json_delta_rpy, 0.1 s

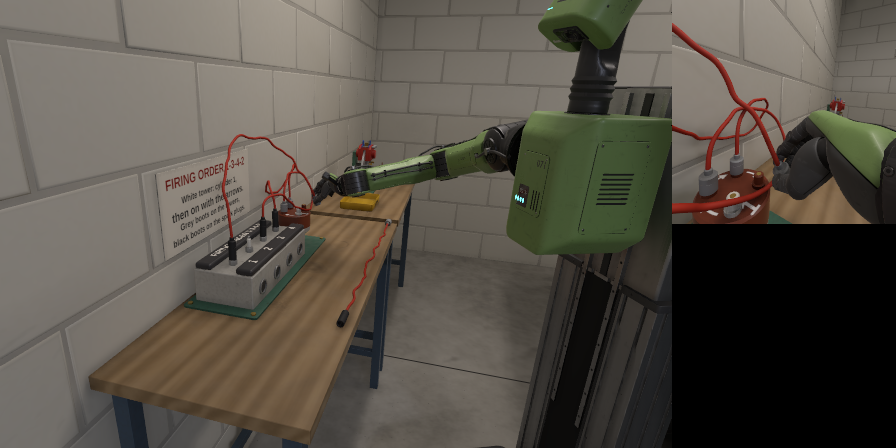R 452 -640 170, 52 -45 -73, -18 -89 42, 12, tips 15 32 124, 24 55 125, 6 63 126, -10 43 56. Base. Camera 578 659 516, -14 -94 -32, -99 14 3

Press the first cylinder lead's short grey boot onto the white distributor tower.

{"arm": {"position": {"x": 5.7, "y": 3.5, "z": 5.0}, "rotation": {"roll": 1.5, "pitch": -3.4, "yaw": -0.6}, "grip": 0.00}}
